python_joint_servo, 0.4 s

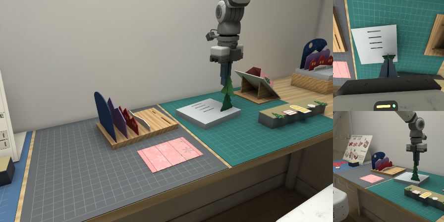R joints 14 35 95 1 50 -21, 611 -139 125, 0 1 -100, 10 -99 -1, 2. Torso joints 482. Camera 39 400 357, 81 -43 -40, -49 -87 -5
arm.servo_j([0.250, 0.608, 1.660, 0.011, 0.872, -0.359])
arm.gripper.move(0.002)
torso.move(0.482)

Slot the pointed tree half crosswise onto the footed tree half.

arm.servo_j([0.250, 0.625, 1.664, 0.011, 0.850, -0.359])
arm.gripper.move(0.000)
